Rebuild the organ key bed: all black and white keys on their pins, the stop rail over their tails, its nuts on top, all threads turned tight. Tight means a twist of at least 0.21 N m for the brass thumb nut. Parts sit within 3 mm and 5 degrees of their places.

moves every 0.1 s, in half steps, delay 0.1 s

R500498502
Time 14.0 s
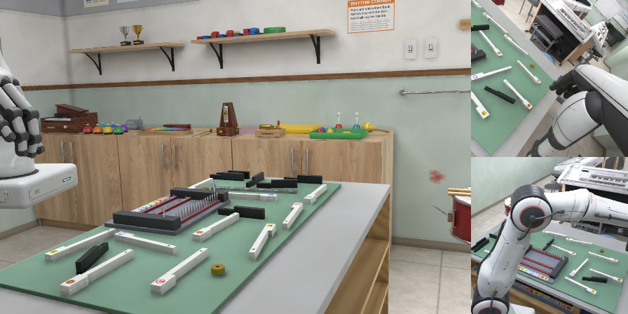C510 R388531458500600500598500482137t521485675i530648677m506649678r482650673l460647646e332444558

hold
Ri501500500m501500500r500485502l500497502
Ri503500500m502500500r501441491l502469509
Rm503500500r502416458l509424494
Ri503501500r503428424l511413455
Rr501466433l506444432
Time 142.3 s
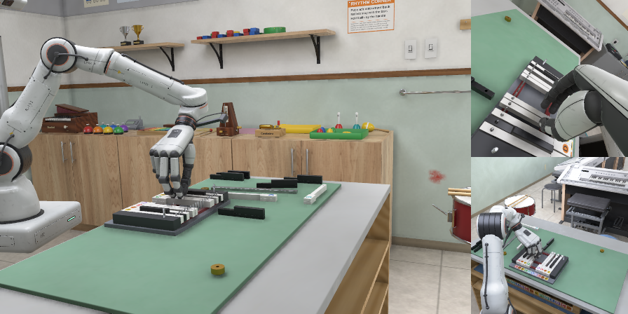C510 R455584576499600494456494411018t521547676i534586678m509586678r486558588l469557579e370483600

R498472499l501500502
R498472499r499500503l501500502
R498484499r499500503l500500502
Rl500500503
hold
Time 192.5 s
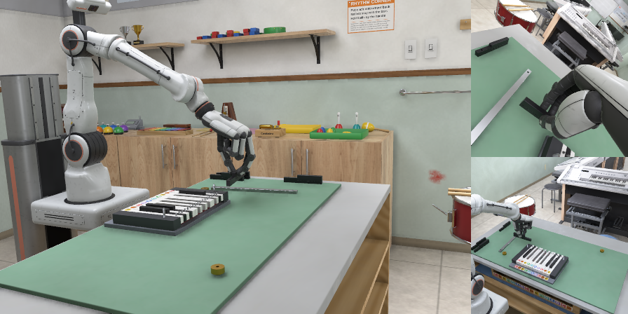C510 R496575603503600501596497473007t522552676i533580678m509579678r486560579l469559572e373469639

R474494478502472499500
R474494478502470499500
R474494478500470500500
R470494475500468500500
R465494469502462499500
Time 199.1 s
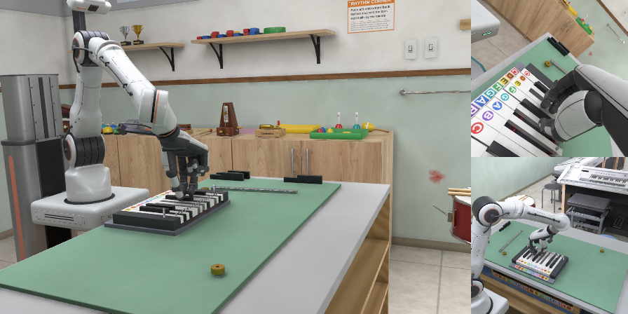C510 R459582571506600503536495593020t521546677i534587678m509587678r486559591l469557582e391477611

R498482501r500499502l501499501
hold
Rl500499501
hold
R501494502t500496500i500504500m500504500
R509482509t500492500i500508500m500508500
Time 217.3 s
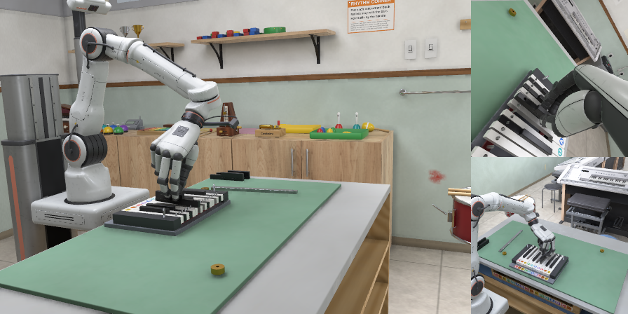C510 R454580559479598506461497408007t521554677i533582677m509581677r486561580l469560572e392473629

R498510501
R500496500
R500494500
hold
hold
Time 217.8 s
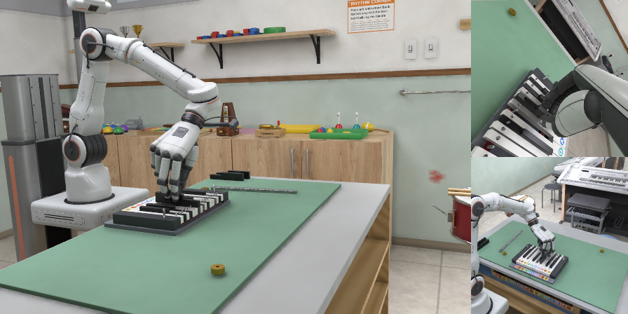C510 R454581559479598506461497408007t521554677i533582677m509581677r486561580l469560572e392473629

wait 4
R500496500
R499494498503498501500
R497492495504496503500
R498494497
R499498498
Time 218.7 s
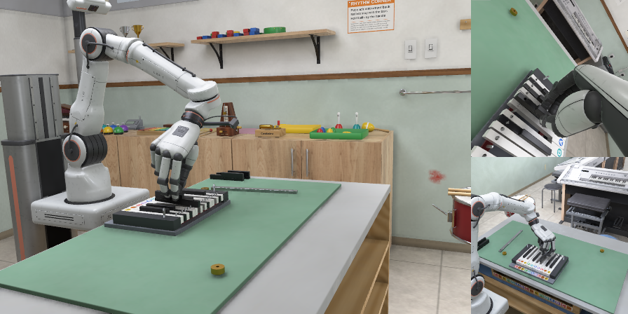C510 R454580558478597507462498407007t521554677i533582677m509581677r486561580l469560572e392473628

R498504501
R497508499
R498510501
R500510500
R500512500
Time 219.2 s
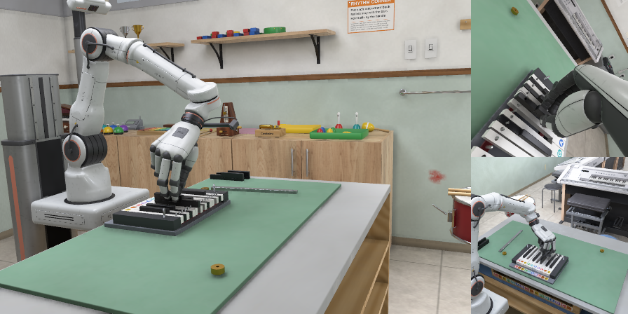C510 R454581558477597507463498407007t521554677i533582677m509581678r486561580l469560572e392474628

R500496500
hold
hold
hold
hold
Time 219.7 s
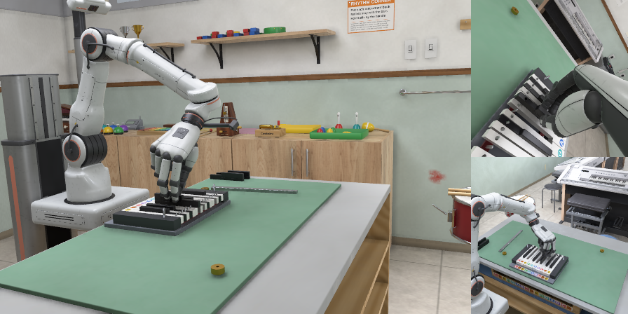C510 R454581558478597507463498407007t521554677i533582677m509581677r486561580l469560572e392474628

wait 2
R500498500
R500496500501500502500
R503492501502502503500
R503492501502502503500
hold
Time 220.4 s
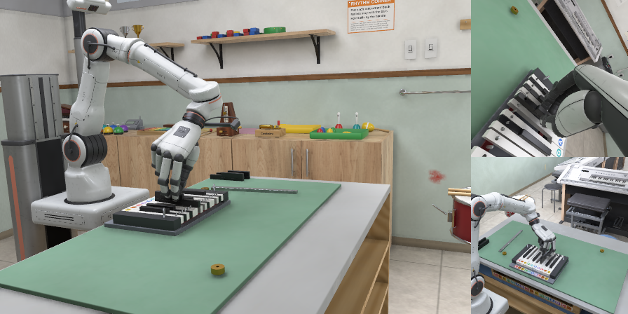C510 R454580558476597508462498408007t521554677i533582677m509581677r486561580l469560572e393474628

R498500501
R498504501
R500508500
R500510500
R500498500
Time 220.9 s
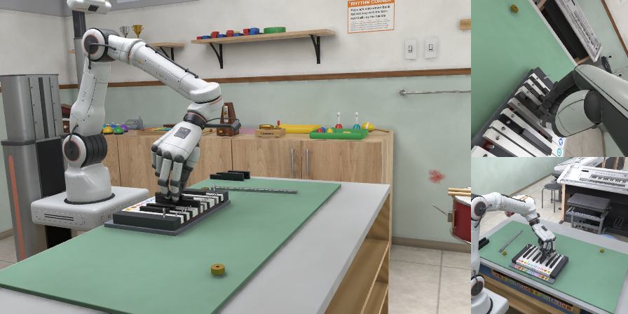C510 R454581558475597509462498408007t521554677i533582677m509581677r486561580l469560572e394474627

R500492500t504519493i499490497
hold
hold
hold
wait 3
R500496500
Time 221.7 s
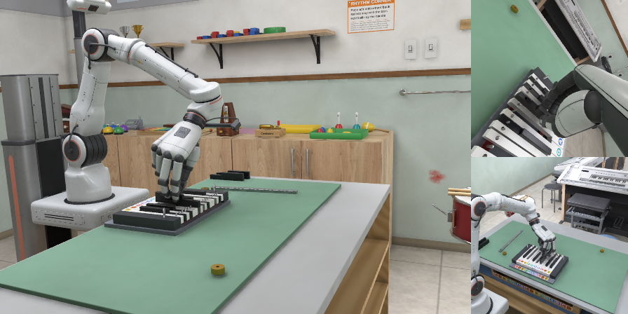C510 R454580558476597508462498408007t521554676i534582678m509581677r486561580l469560572e394474628

R500492500
R500490500499498503500
hold
R498500501
R498504501
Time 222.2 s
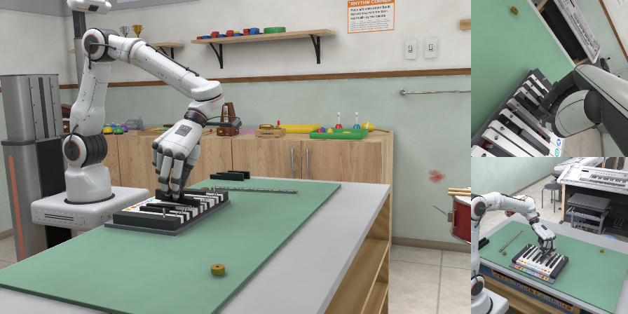C510 R454579558474596508462498407007t522554676i534582678m509581677r486561580l469560572e394474628

R498506501
R498508501
R498508501
R500508500
R500508500
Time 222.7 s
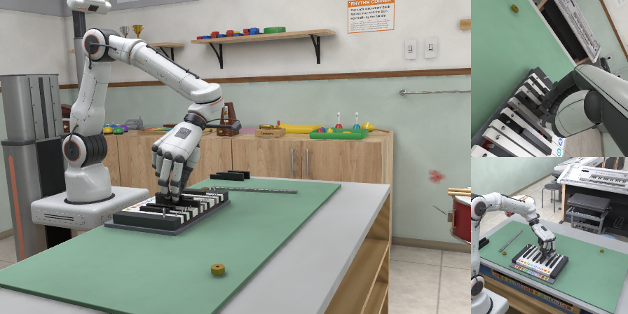C510 R454581559474596508462498407007t522554676i534582678m509581677r486561580l469560572e394474627

R500496500
R500496500
hold
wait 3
R500498500
hold
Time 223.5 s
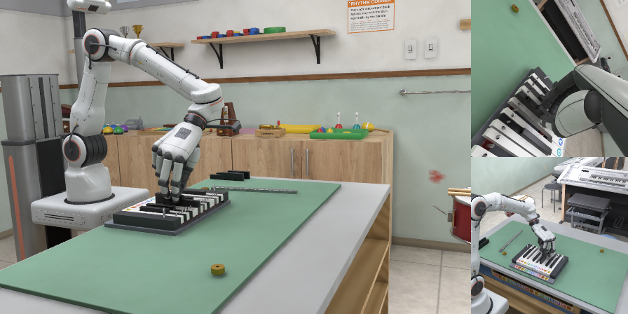C510 R454581559474596508462498407007t521554676i534582678m509581677r486561580l469560572e394474627

R502496499
R502492499500498504500
R502492499501496506500
R502496499
hold
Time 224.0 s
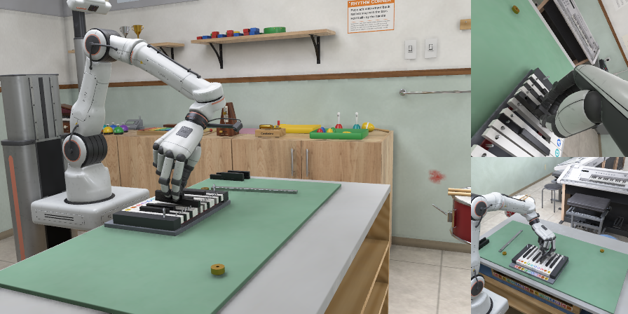C510 R454580558472596508464497407007t522554676i534582678m509581677r486561580l469560572e395475627

R499504498
R500508500
R500510500
R500496500
hold
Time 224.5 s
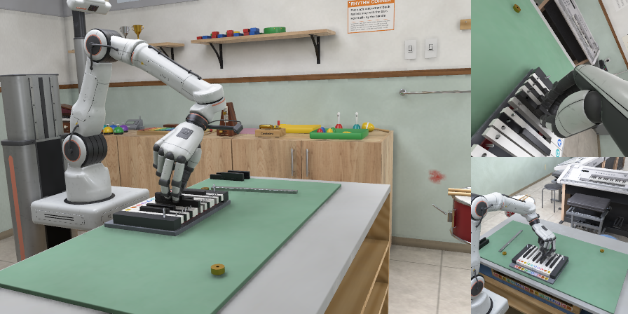C510 R454581558471596508464497407007t521554676i534582678m509581677r486561580l469560572e396475627

hold
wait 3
Rt504519494i497489496
R500498500
R500496500
R499492503499502498500
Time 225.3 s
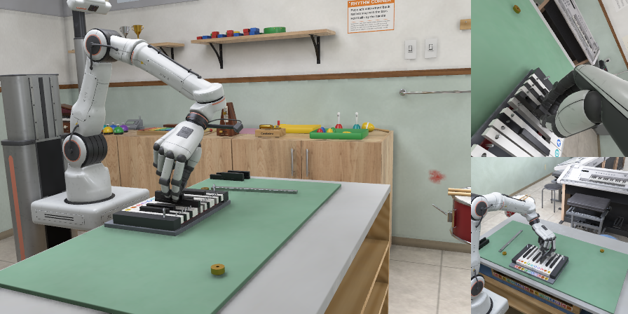C510 R454580558471596508464497407007t521554676i532582678m509581677r486561580l469560572e396475627

R500490504501504497500
hold
R498500501
R497504499
R497508499
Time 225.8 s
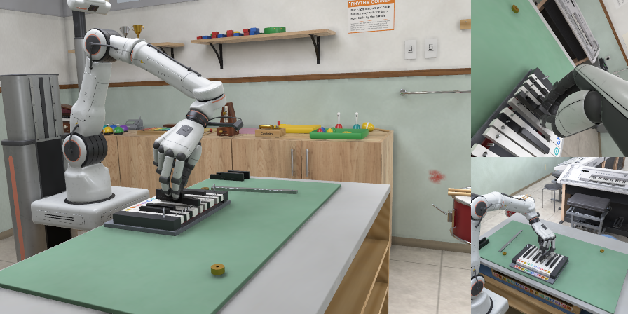C510 R455579559473596509462498407007t522553677i532582678m509581677r486561580l469560572e395475627

R498508501
R498508501
R498508501
R500508500
R500498500
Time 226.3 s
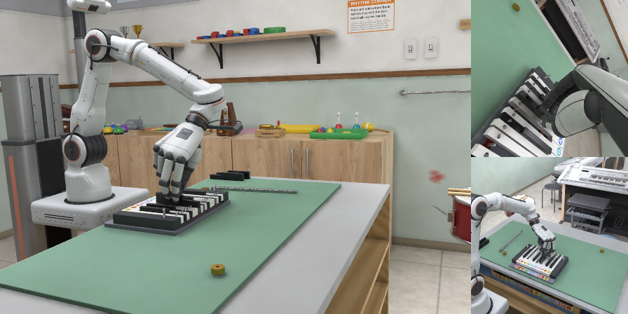C510 R454581559473596509462498407007t521554677i532582678m509581677r486561580l469560572e396475627

hold
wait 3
Ri499489496m499493497
hold
R498496501
R497494499499498498500
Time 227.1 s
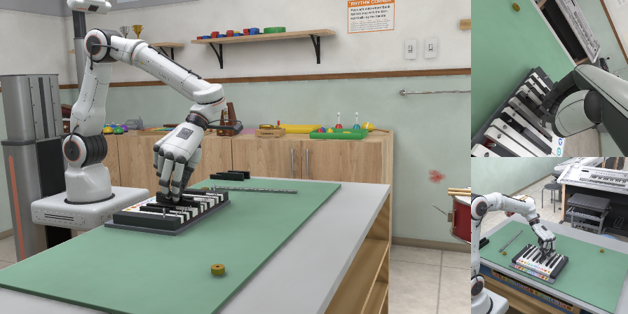C510 R455581559473596509462498407007t522553677i533582678m509581677r486561580l469560572e396475627

R496492497501496497500
R495492496503494498500
R497494495503494498500
hold
R497502499
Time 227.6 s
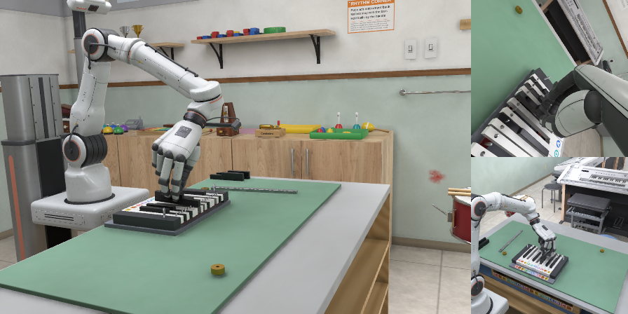C510 R454580558474596509466500406007t522553677i533582678m508581677r486561580l469560572e394474627

R498506501
R498508501
R500508500
R500510500
R498510501
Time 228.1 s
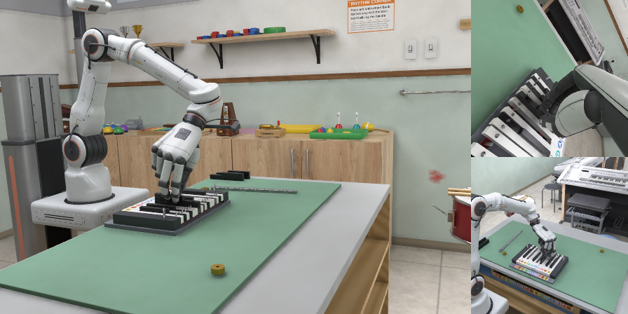C510 R454582558474596509466500406007t521553677i533582678m508581677r486561580l469560572e394474627

R497506502497500495500
R495504503495500491500
R496502505494502490500
R496504505496502489500
R495504503
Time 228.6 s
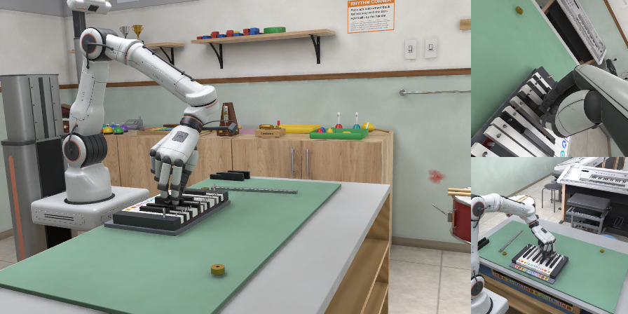C510 R454584558479598507465499406007t522553677i533582678m508581677r486561580l469560572e392473628

R498498501501500502500
R500498500501500502500
hold
hold
Rt502519493m500493497
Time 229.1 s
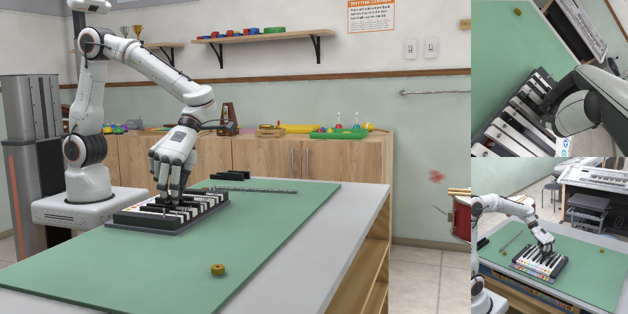C510 R454584559481598506465499406007t522553677i533582678m508581677r486561580l469560572e390473629

hold
Rt502514496i499492497m500495498
R498498501499500498500t501504499i500498499m500498499
Rt500499500i500501500m500501500
Rt500499500i500501500
Rt500498500i500502500m499502500
Rt500498500i500502500m499503500
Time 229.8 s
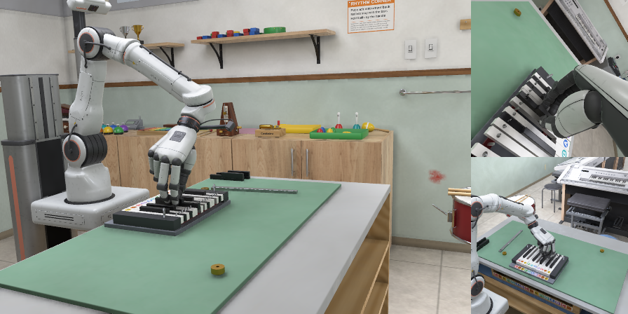C510 R454584559482598506465499406010t522551677i533584678m509582678r486561580l469560572e390473629

Rt500496500i500504500m500504500
Rt500496500i500503500m500502500r500499502l500499502
R498500501i500501500m501501500r500496504l501498505
Ri500499500m500501500r500497509l500498504
R497498499r500500506l501498507
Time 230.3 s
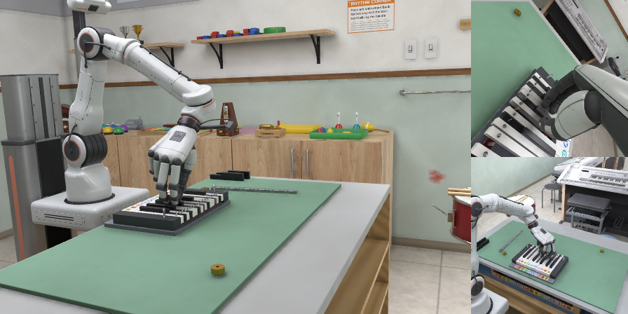C510 R454584559482598506465499406019t521547677i533587678m509586678r486559582l469558574e390473629

R496494497r500500505
R496486497r500500503l501499505
R499474498r500498504l501499503
R499470498r500500503l500500502
R497480499r500500503l500500502
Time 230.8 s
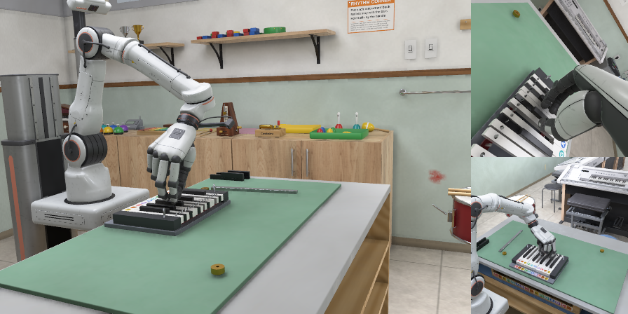C510 R453581558482598506465499406019t521547677i533586678m509587678r486557590l470556582e389472630

hold
R498500501
Rr500500501
R499496503500498500500t500496499i500503500m500503500
R502484512500490500500t500491499i500509500m500509500
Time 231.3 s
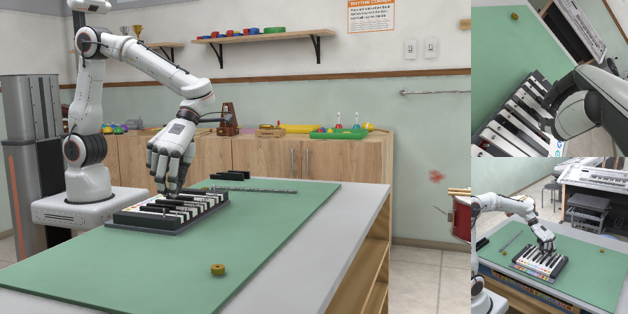C510 R453578558482598506465499406019t521547677i533586678m509587678r486557593l469556584e388472630

R508474527499480498500t500492500
R516476553499464498500
R523484574500450496500
R528492592500438496500
R531496597502432495500
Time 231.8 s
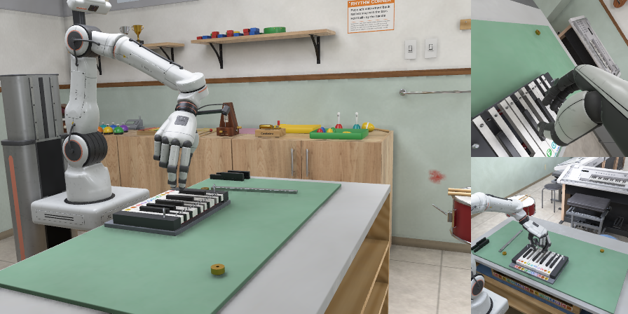C510 R458574571483599499496498400036t521538677i533595678m509596678r486557594l469556584e378470637

R531498602503428494500
R530498600504428495500
R531498602504428495500
R533500601506430494500
R532500599508430493500
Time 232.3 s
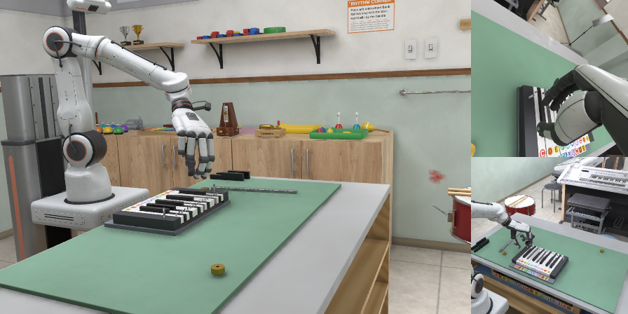C510 R467574597489599490559499419036t521538677i533595678m509596678r486557594l469556584e358470642

R531500597509428495500
R531500597507428496500
R532502594508432498500
R529502585510438497500
R527500574510446497500
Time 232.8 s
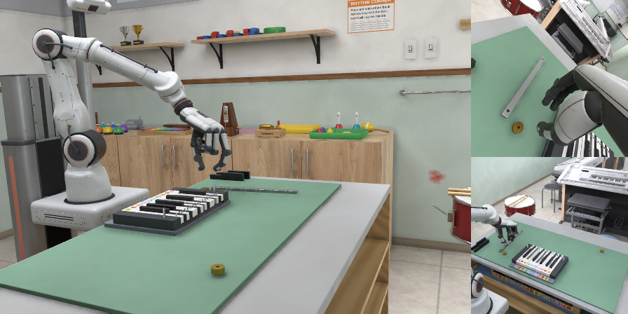C510 R476575624496599489596500472036t521538677i533595678m509596678r486557594l469556584e349471642

R524498567508450498500
R523500565508452498500
R523500565508452498500
R525500566506452499500
R527498570507450501500
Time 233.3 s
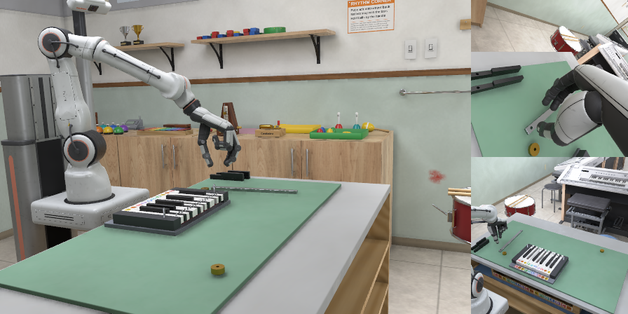C510 R482575642501600492598500519036t521538677i533595678m509596678r486557594l469556584e354470641

R526500572507448501500
R529500580507440501500
R533500592508434502500
R534498591509434504500
R532498585508438502500
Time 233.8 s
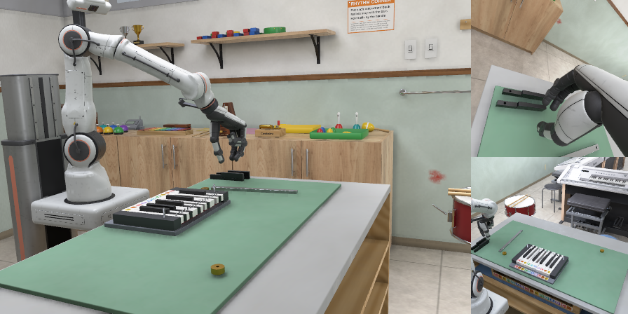C510 R490575664501600496574502568036t521538677i533595678m509596678r486557594l469556584e371469640

R527500570506448503500
R519500556506460503500
R511498533505476502500
R504498511
R500498500
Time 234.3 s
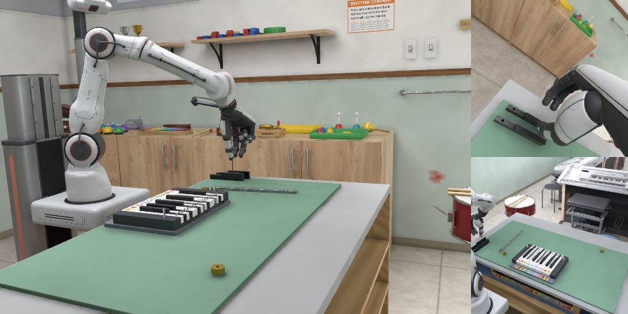C510 R495575679500600499543501590036t521538677i533595678m509596678r486557594l469556584e390472642

hold
Rt500503500
R497508499t500507500i500494500m500494500
R496520500i500491500m500491500
R495536503t500505500i500496500m500496500
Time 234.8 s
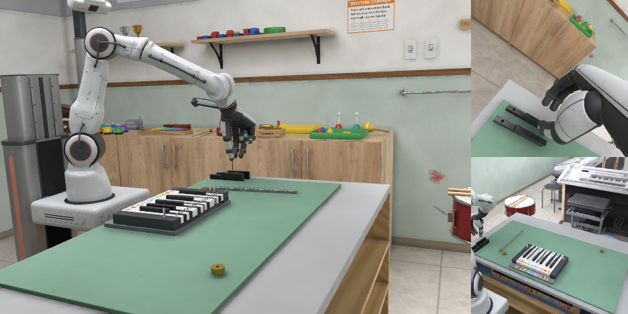C510 R495577679500600500544500590029t521542677i533592678m509593678r486557594l469556584e390472642

R495548503t500503500i500496500m500496500
R497550502502498499500t500504499i500499500m500499500r500500499
R497544499t500499500i500501500m501500500r499500500
R498532497t500502500i500499500m500499500
R499518498t501508498i499496499m500496499r500500498l501500498
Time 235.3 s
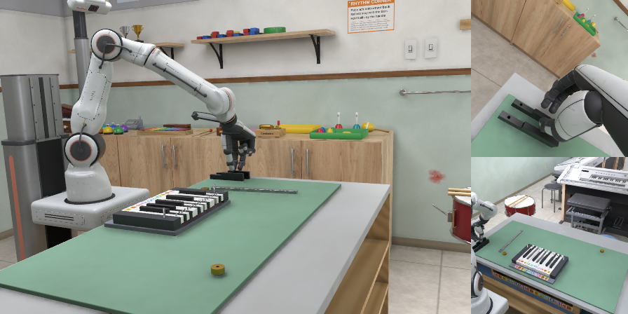C510 R495589680500600501543500590021t521547676i533588678m509588678r486557593l469556584e395474642

Rt500501500i500498500m500498500r500500501l501499501
R497500499t500498500r500500501
R497498499
hold
hold
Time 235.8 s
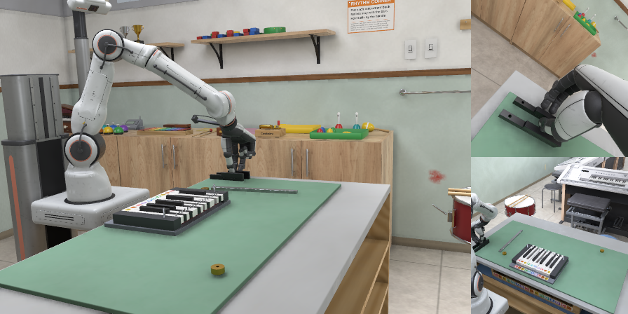C510 R495591680500600501543499590018t522547676i533586678m509586678r486557594l470555585e396474642

Rm500499500
Rt500504500i500496500m500496500
hold
Ri500496500m500495500
Rt500503500i500496500m500495500
Rt500499500i500496500m500499500
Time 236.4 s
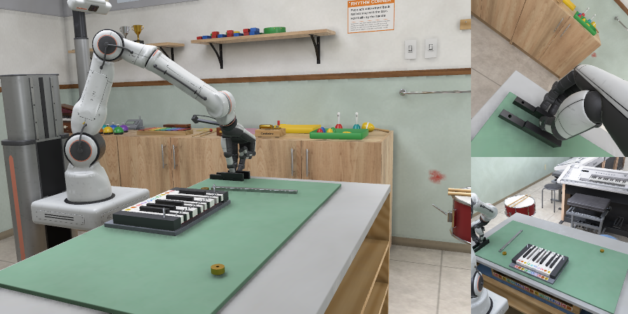C510 R495591680500600501543499590011t522550676i533582678m509582678r486557594l470555585e396474642

Ri500495500m500501500
Rt500503499i500500499m500498499
Rt501511497i499497498m500494498r500500497l500501497
Rt502519494i498494497m499491496r500500496l501500496
Rt502520493i498491497m499491496r500500496l501501496
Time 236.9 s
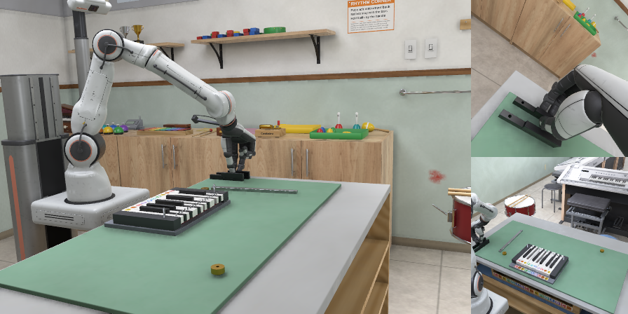C510 R495591680500600501543499590008t522551676i534580677m509580678r486557593l470556583e396474642

Rt501519494m499491496r500500496l501501496
Rr500500496l501501496
Rr500501496
Rr500501496l500501497
Rr500501496l500501497
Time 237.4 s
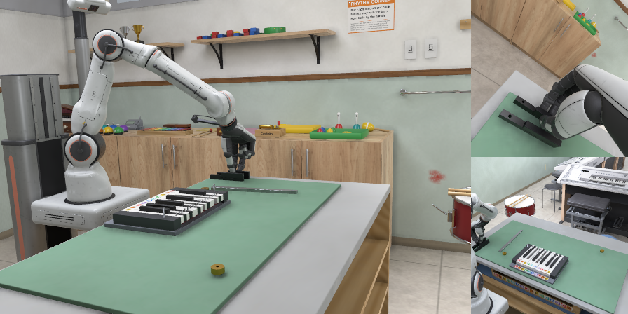C510 R495591680500600501543499590007t522552676i533580678m509580678r486557586l470557578e396474642

hold
Rr500501496l500501497
hold
hold
Rr499502498l500501499
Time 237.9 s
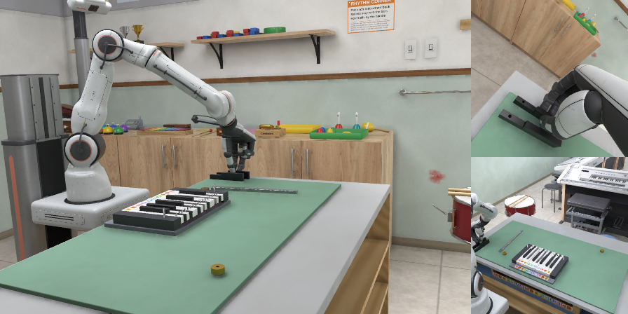C510 R495591680500600501543499590007t522552676i533580678m509580678r486558581l469559573e396474642

hold
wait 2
R496482497
R493466495500504500500
R488454479500518500500
R485452460500534500500
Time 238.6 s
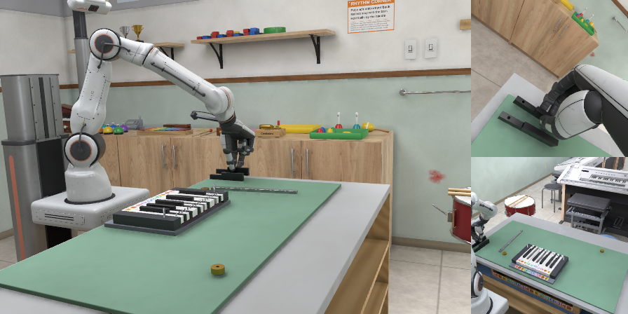C510 R494586679500600501546499589007t522552676i533580678m509580678r486560580l469560573e394473642

R480458440499552498500
R477470430499562498500
R474476425499566498500
R475482427497564499500
R476486433497558499500
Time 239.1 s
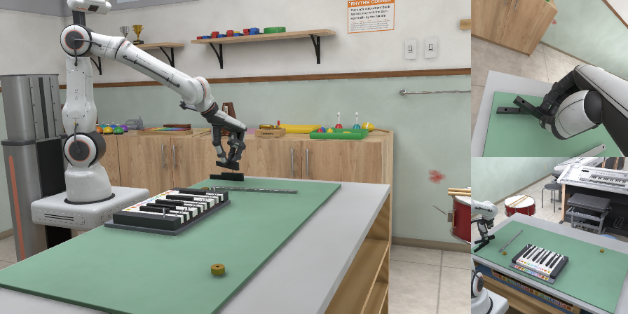C510 R489577662501600501584498554007t522552676i533580678m509580678r486560580l469560573e372469640

R481490442497550499500
R482492446496546500500
R482492448497546502500
R484492447497544499500
R484494447496544500500
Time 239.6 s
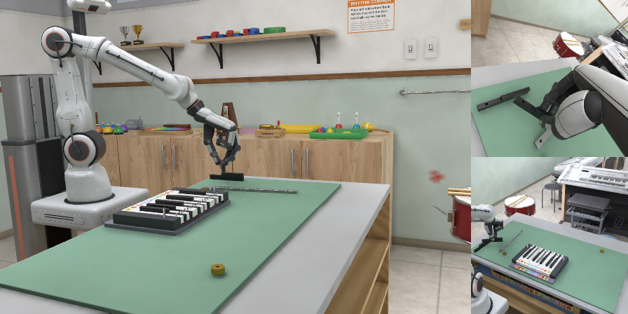C510 R484575647501600500600499510007t522552676i533580678m509580678r486560580l469560573e357470641

R484494447496544500500
R485494449496546500500
R483492445497548502500
R480492436497556502500
R478492428496562500500
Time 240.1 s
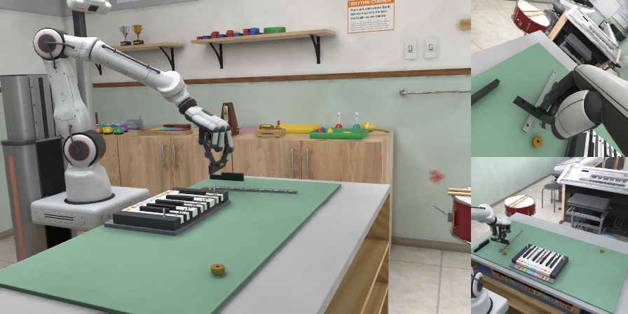C510 R480573633501600499594499466007t522552676i533580678m509580678r486560580l469560573e350471641

R479492425494564501500t500517495m499490496r500502499
R479494425495566503500
R478494423495566503500
R478494423495566503500
R478496423496568505500
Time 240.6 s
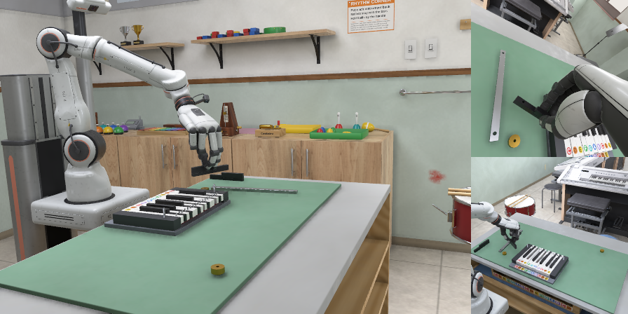C510 R474571613500600498558498419007t521552676i533580678m508579678r486561579l469560572e353471641

R478498423496568505500
R478498423496566505500
R478500423496566505500
R478502423497566504500
R477506426497564504500
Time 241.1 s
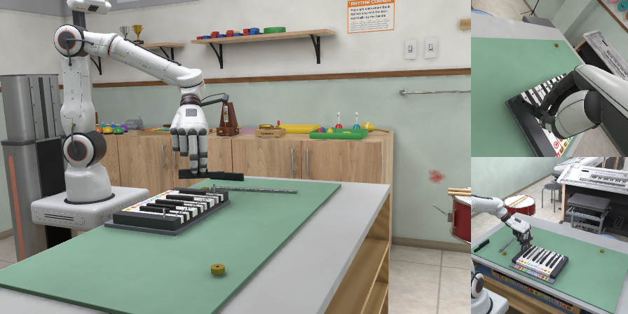C510 R468571592497600498499498400007t521552676i533580678m508579678r486561579l469560572e367469641

R481514437497556504500
R484522451497544504500
R492526473497524504500
R496524489499510503500
R498514497498502501500
